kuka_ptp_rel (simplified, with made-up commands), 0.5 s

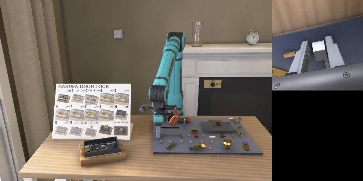R joints 13 0 113 0 66 -104, 617 -125 30, 0 0 -100, -100 -2 0, 30. Camera 1788 -126 681, -94 -9 -33, -8 100 -3

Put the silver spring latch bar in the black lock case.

PTP_REL {A1 -0.02, A2 0.03, A3 0.11, A4 0.01, A5 -0.08, A6 0.02}
GRIP(0.0)
